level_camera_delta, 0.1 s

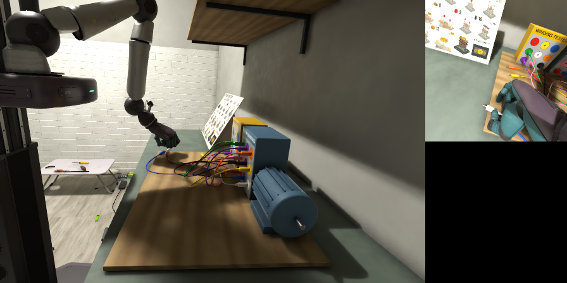R -183 302 965, 2 94 34, 100 0 -5, 8, tips 18 30 107, 18 64 108, 6 43 74, -10 40 66, -21 39 59. Base. Camera 1154, 2 26 97, 100 -6 0

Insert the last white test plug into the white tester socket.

R499507500500501500500t500500500i500500500m500500500r500500499l500500500 B500500500
